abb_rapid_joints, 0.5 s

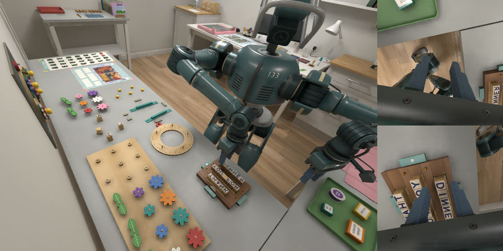R joints 104 3 -106 92 -77 75 10, 398 58 70, 0 0 -100, -97 26 0, 34. L joints 110 82 -100 128 97 -95 96, 332 331 128, 1 1 -100, 76 -65 0, 34. Torso joints 312. Base. Camera 864 122 598, -66 -35 -66, -57 82 13
T_ROB_R: MoveAbsJ [103.6,3.4,-106.4,92.2,-76.5,74.6,10.0], vmax, fine, tool0;
T_ROB_R: g_MoveTo 33.9;
T_ROB_L: MoveAbsJ [109.5,81.7,-100.2,128.4,97.2,-95.5,96.3], vmax, fine, tool0;
T_ROB_L: g_MoveTo 33.9;
Set_torso [312.0];
Set_base [0.0,0.0,0.0];

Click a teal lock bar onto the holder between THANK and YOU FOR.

T_ROB_R: MoveAbsJ [104.2,4.8,-106.2,93.7,-76.3,74.9,10.0], vmax, fine, tool0;
T_ROB_R: g_MoveTo 73.9;
T_ROB_L: MoveAbsJ [109.5,81.7,-100.2,128.4,97.2,-95.5,96.4], vmax, fine, tool0;
